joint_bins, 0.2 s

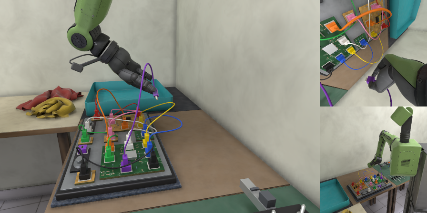R joints -65 106 130 -77 47, 304 -491 215, -2 -90 -43, 84 22 -50, 6, tips 15 33 124, 15 62 125, 7 45 63, -11 44 56. Torso joints 820. Base. Camera -200 -754 359, 85 41 -32, 43 -90 -1

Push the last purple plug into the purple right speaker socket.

133 106 154 133 80 0 128 128 128 128 128 128 128 128 128 128 128 128 128 128 128 128
